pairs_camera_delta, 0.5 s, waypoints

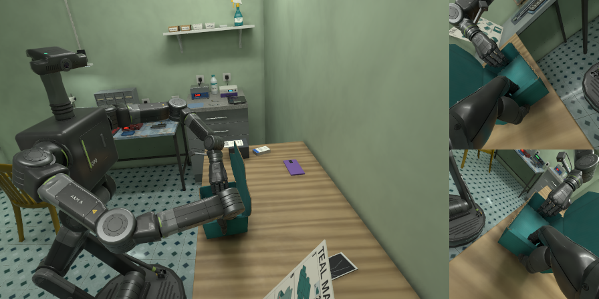R -3 288 921, 9 90 44, -20 -41 89, 3, tips 16 42 122, 18 60 124, 5 59 124, -12 59 120, -27 60 109. L -37 194 1130, 9 89 44, -7 -44 90, 3, tips 16 -41 121, 18 -59 125, 4 -59 124, -12 -59 120, -28 -57 109. Base. Camera 1548, -8 -90 -44

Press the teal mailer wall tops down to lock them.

R: position x=+6 y=+1 z=+4 rotation rx=-0.2 ry=+0.0 rz=+0.3 grip=-3 thumb thumb_x=+5 thumb_y=+32 thumb_z=-19 index index_x=+1 index_y=-19 index_z=-8 middle middle_x=+0 middle_y=-8 middle_z=-3 ring ring_x=+0 ring_y=-1 ring_z=-1 little little_x=+0 little_y=+0 little_z=+0 | L: position x=+6 y=+2 z=+3 rotation rx=-0.1 ry=-0.3 rz=+0.3 grip=-3 thumb thumb_x=+4 thumb_y=-31 thumb_z=-18 index index_x=+2 index_y=+21 index_z=-9 middle middle_x=+0 middle_y=+8 middle_z=-4 ring ring_x=+0 ring_y=+2 ring_z=-1 little little_x=+1 little_y=+1 little_z=-1 | base forward=+109 left=+61 turn_left=+1.2
